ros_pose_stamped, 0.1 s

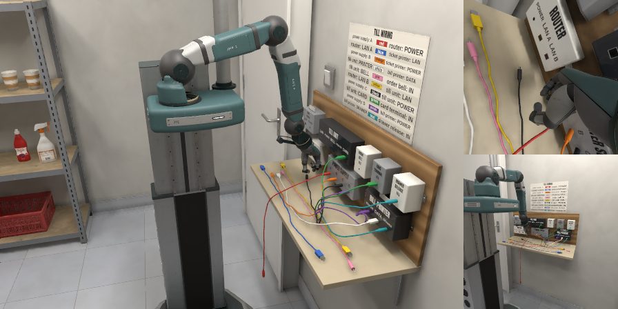R 11 504 942, 26 -5 -97, -42 89 -15, 10, tips 18 29 106, 17 65 108, 6 44 74. Base. Camera 1279 -109 1664, -89 20 -41, 23 97 -3
pose: {position: {x: 0.0105, y: 0.5044, z: 0.9421}, orientation: {x: -0.224, y: 0.966, z: -0.051, w: 0.120}}
gripper: {position: 0.0099}
thumb: {thumb_x: 0.0178, thumb_y: 0.0295, thumb_z: 0.1064}
index: {index_x: 0.0175, index_y: 0.0651, index_z: 0.1077}
middle: {middle_x: 0.0065, middle_y: 0.0436, middle_z: 0.0741}
base: {forward: 0.0000, left: 0.0000, turn_left: 0.000}

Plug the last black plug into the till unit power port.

pose: {position: {x: 0.0048, y: 0.5043, z: 0.9381}, orientation: {x: -0.161, y: 0.983, z: -0.034, w: 0.079}}
gripper: {position: 0.0096}
index: {index_x: 0.0174, index_y: 0.0648, index_z: 0.1076}
middle: {middle_x: 0.0065, middle_y: 0.0438, middle_z: 0.0739}
base: {forward: -0.0001, left: 0.0000, turn_left: 0.000}
